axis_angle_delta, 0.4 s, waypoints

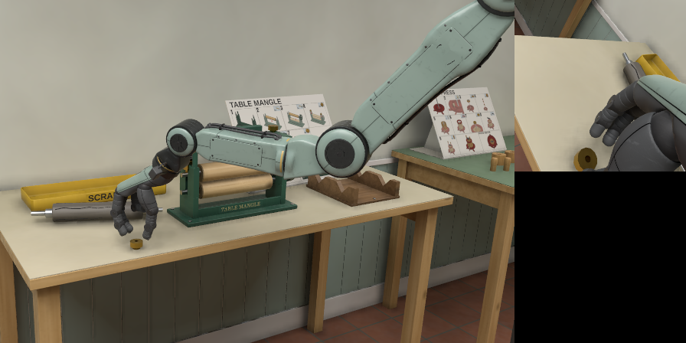R 781 -155 46, -1 -1 -100, 94 -34 0, 40, tips 20 27 149, 31 85 150, 8 86 149, -14 49 79. Base. Camera 368 1101 558, 11 -96 -27, -99 -12 5

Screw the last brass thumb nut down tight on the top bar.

position: -0.1 -0.1 -0.8; rotation: 0.69 -0.71 -0.11 0.6; gripper: 4.0; thumb: 0.0 -0.1 0.0; index: 0.0 0.1 0.0; middle: 0.0 0.0 0.0; ring: 0.0 0.0 -0.1
base: 0.0 0.0 0.0
